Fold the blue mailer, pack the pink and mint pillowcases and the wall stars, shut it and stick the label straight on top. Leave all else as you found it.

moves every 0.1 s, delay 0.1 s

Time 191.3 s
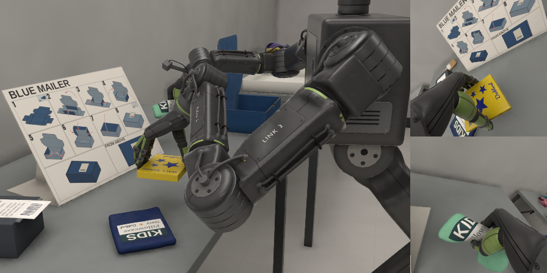C518 R474595606485599493445497584006t515528625i521547625m504550625r488547621l473549610e568554616 L475593485500600500596500473092t515509624i521400626m504402625r488403621l472406607e504579409

R511489464502478500500 L497495483
R508490465502478500500 L497496483
R507490466501478500500 L498496484500501500500
R508490466501478500500 L498496484
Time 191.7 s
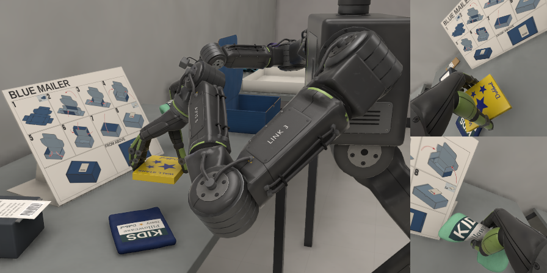C518 R478592591487599491421495561006t515528625i521547625m504550625r488547621l473549610e572549617 L474592478500600500596500472092t515509624i521400626m504402625r488403621l472406607e506578403

R508490467502478500500 L498495483
R507490466502478500500 L498495483500501500500
R507490466502478500500 L497495483
R506491466502478500500 L497496484
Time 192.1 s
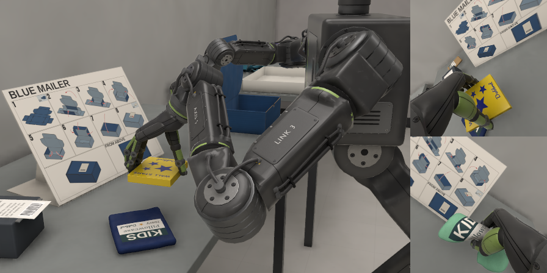C518 R481588577490599490405494532006t515528625i521547625m504550625r488547621l473549610e572548617 L472590471500600500596500471092t515509624i521400626m504402625r488403621l472406607e508576396

R505491467502478501500 L498495484
R504492468501478501500 L498495483
R502492469501478500500 L497495483500501500500
R500493470502479500500 L498496484t499490502m501506501r500505501
